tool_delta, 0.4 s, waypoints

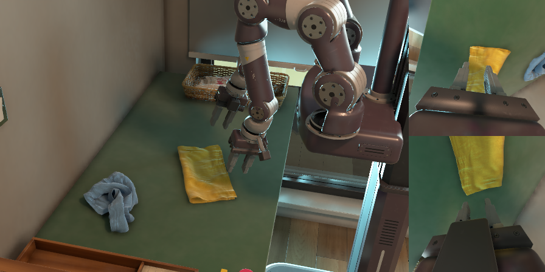R 68 852 1455, -35 94 1, -92 -34 -18, 36. L 114 851 1201, -24 96 14, -96 -21 -19, 36. Base. Camera 1744, 1 53 85, 100 -2 0

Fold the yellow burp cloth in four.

R498503515514499550500 L469538515511506538500 B500500500
